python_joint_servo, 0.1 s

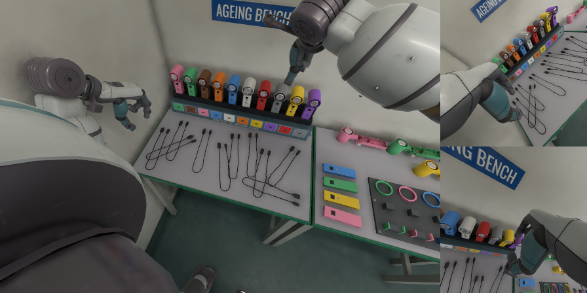R joints 88 17 -75 102 43 -96 76, 682 131 366, 0 0 -100, 100 0 0, 26, tips 24 24 134, 25 87 135, 8 54 93. L joints 1 19 53 140 49 -110 -15, 328 505 269, 0 0 -100, -100 0 0, 26, tips 22 -23 154, 23 -86 155, 8 -54 93. Torso joints 554. Base. Camera 108 40 743, 47 31 -82, 54 -84 0
right.servo_j([1.532, 0.289, -1.318, 1.778, 0.759, -1.675, 1.334])
right.gripper.move(0.026)
right.move_thumb(0.024, 0.024, 0.134)
right.move_index(0.025, 0.087, 0.135)
right.move_middle(0.008, 0.054, 0.093)
left.servo_j([0.026, 0.325, 0.927, 2.447, 0.854, -1.926, -0.258])
left.gripper.move(0.026)
left.move_thumb(0.022, -0.023, 0.154)
left.move_index(0.023, -0.086, 0.155)
left.move_middle(0.008, -0.054, 0.093)
torso.move(0.554)
base.move(0.000, 0.000, 0.000)

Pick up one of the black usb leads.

right.servo_j([1.532, 0.291, -1.317, 1.779, 0.759, -1.675, 1.334])
right.gripper.move(0.016)
right.move_thumb(0.024, 0.033, 0.133)
right.move_index(0.025, 0.082, 0.135)
left.servo_j([0.026, 0.325, 0.926, 2.449, 0.853, -1.927, -0.257])
left.gripper.move(0.015)
left.move_thumb(0.022, -0.033, 0.154)
left.move_index(0.023, -0.082, 0.155)
base.move(0.000, -0.020, 0.053)
